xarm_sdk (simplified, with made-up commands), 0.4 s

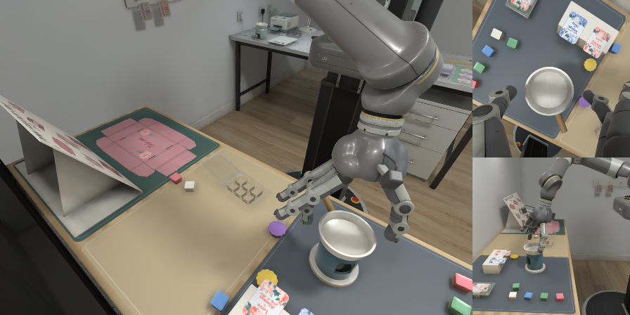R 600 261 145, 25 11 -96, 48 -88 2, 126, tips 0 -78 176, 30 125 157, 0 72 178, -30 125 157. Base. Camera 954 297 535, -58 -51 -63, -66 75 0
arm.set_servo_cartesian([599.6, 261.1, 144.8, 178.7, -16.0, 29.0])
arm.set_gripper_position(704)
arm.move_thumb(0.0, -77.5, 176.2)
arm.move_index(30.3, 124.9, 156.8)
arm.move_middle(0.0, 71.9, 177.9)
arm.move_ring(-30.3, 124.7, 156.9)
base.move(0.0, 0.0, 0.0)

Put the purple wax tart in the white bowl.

arm.set_servo_cartesian([610.0, 189.6, 178.5, 179.0, -17.3, 48.2])
arm.set_gripper_position(543)
arm.move_thumb(0.0, -65.8, 175.3)
arm.move_index(30.3, 124.9, 157.0)
arm.move_middle(0.0, 52.9, 177.9)
arm.move_ring(-30.3, 124.9, 157.3)
